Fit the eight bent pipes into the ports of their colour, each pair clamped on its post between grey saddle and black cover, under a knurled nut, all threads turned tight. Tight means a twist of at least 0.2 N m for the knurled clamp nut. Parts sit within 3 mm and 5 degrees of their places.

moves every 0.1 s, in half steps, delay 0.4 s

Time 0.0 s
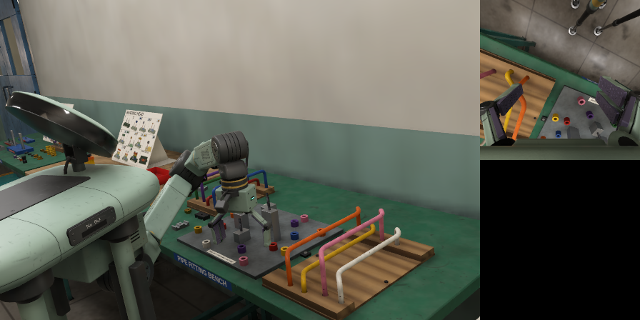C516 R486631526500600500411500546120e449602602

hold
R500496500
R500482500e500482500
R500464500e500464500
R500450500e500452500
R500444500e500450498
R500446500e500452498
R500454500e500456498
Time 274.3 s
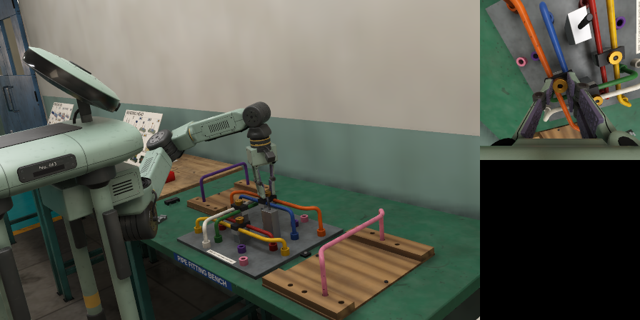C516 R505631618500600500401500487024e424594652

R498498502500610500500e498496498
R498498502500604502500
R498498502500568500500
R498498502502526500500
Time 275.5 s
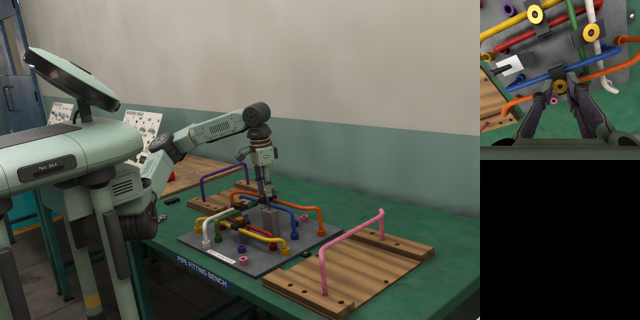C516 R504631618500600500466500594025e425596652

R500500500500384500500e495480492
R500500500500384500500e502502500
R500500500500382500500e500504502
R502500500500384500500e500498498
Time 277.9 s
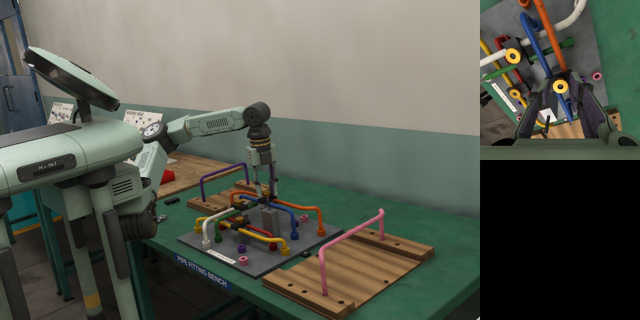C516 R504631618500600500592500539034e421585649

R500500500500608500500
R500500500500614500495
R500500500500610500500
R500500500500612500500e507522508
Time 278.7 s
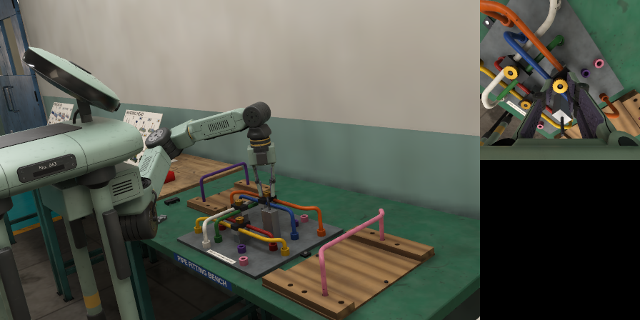C516 R504631618500600500599500486024e423592651

R498500500500614502500e500500500
R498500500500612502500e498494498
R498500500500610502500e500500500
R498500500500608502500e500494498
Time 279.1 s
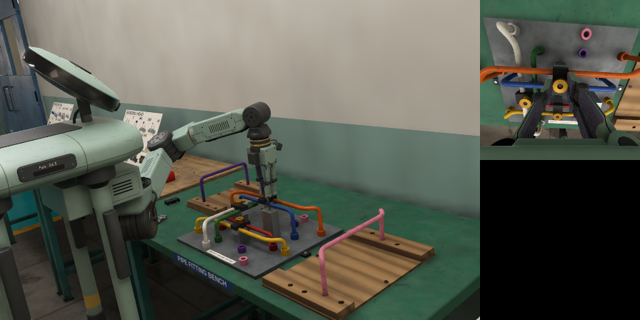C516 R505631618500600500551500414024e424594652

R498500500500612500500e498500500
R498500500500612500500e496494498
R498500500500610502500e500500500
R498500502500610502500e500494498
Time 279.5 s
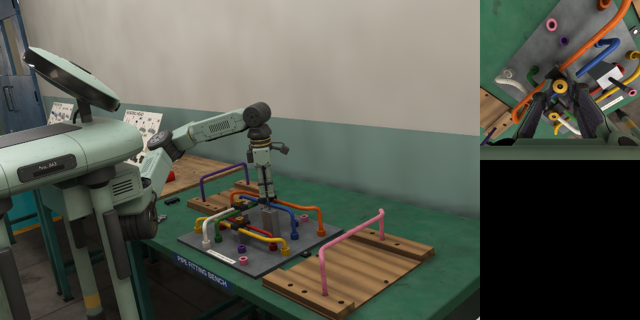C516 R505631618500600500484500401024e424594652

R498500502500610502500e500500500
R498500502500610502500e502506502
R498498502500612502500e502502500
R498498502500610500500e502502500
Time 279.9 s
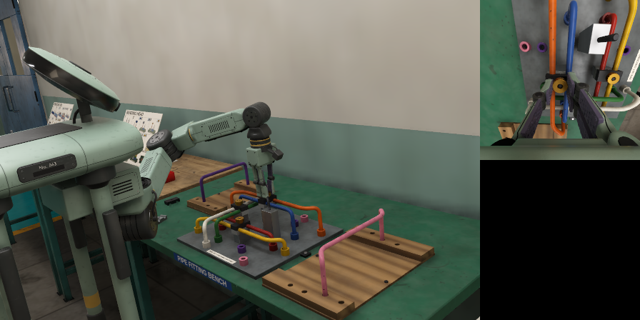C516 R505631618500600500418500442024e424593651

R498498502500612500500e500494498
R498498502502610500500e500498500
R498498502502610500500e498494498
R498498502500604500500
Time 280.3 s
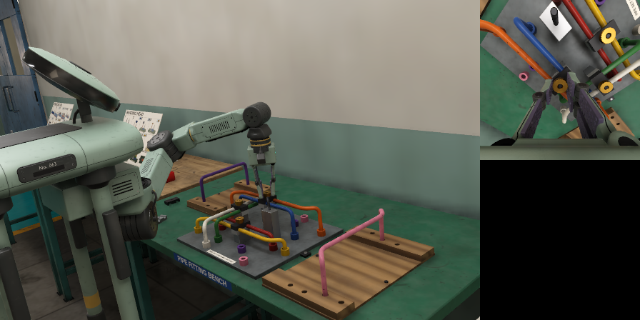C516 R505631618500600500404500527024e424594652

R498498502500568502500
hold
R500498502500504500500
hold
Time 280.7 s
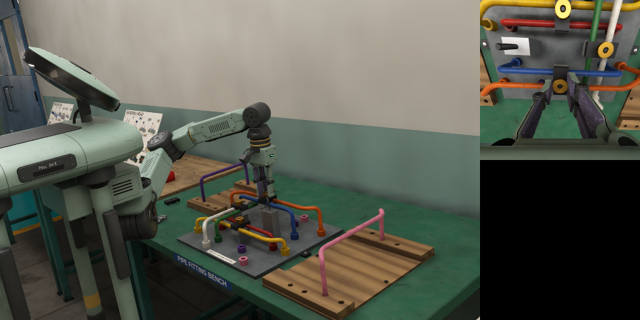C516 R504631618500600500451500587024e424595652

hold
R498500502502482500510
R498500502502462500500e490478495
R500500502500428500500
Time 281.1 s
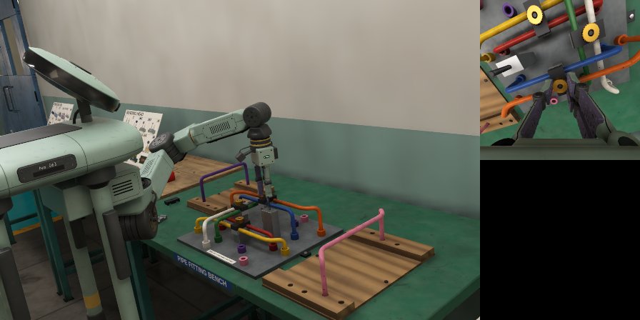C516 R504631618500600500470500595024e425596652

R500500500500400500500
R500500500500386500500
R500500500500386498500
R500500500500384498500e491480493
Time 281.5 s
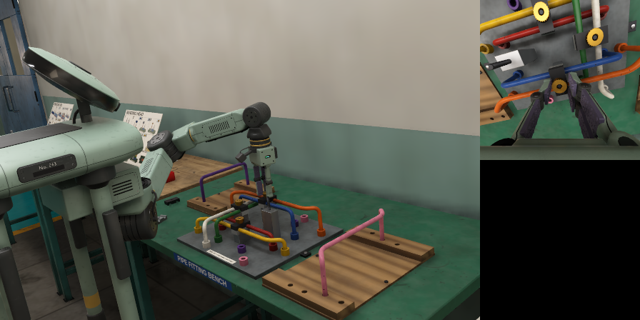C516 R504631618500600500453499589033e424594652

R500500500500382500500e500500500
R502500500500384500500e502502500
R502500500500386500500e500498500
R500500500500384500500e498494498
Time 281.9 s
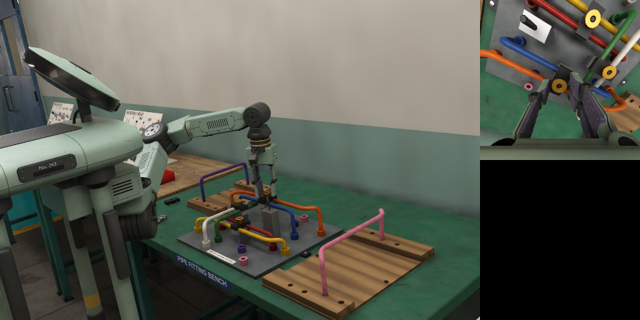C516 R504631618500600500404500528034e421586649

R500500500500384500500e500504502
R498500500500386500500e498502500
R500500498500386500500e500504502
R500500500502384500500e498494498
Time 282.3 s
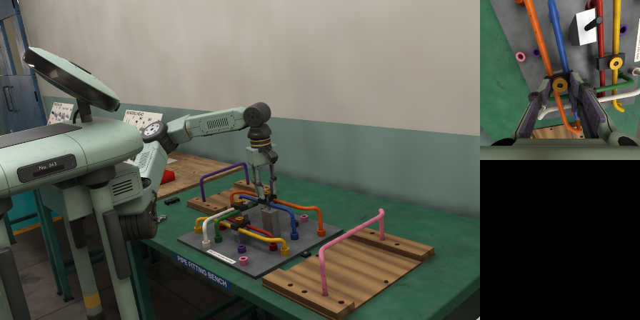C516 R504631618500600500415500448034e421585649

R500500500502382500500e500498500
R500500500500386500500e500504502
R500500500500384498500e498502500
R500500500500382500500e500506502
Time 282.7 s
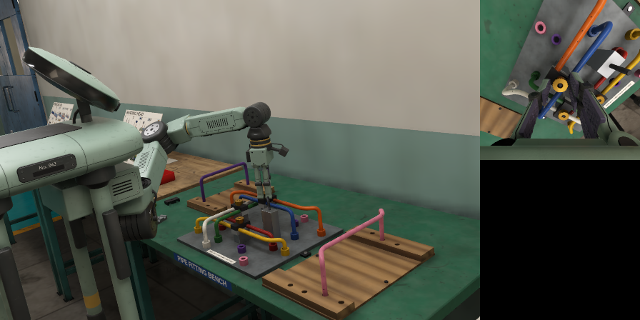C516 R504631618500600500491500400034e421585648

R500498500500382500500e500500500
R500500500500384500500e502504502
R500500500500384500500e498494498
R500500500500384500500e500498500
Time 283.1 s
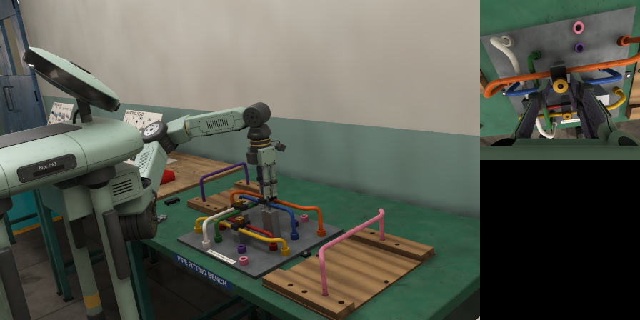C516 R504631618500600500567500426034e421585649

R500500500500384500500e502502500
R500500500500384500500e500500500
R500500500500392500466
R500500500500424500500
